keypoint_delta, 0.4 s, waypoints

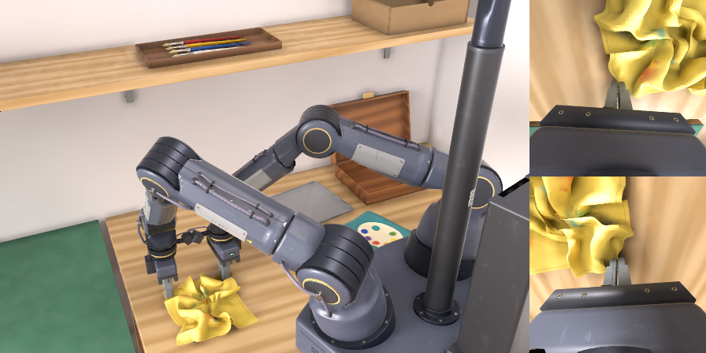R -123 949 1092, 0 100 0, -44 0 90, 2. L -261 949 1033, 0 100 0, 29 0 -96, 2. Base. Camera 962, -1 51 86, 100 2 0

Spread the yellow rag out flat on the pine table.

R538434489499500504504500496 L522433481500501506500501496 B500500500
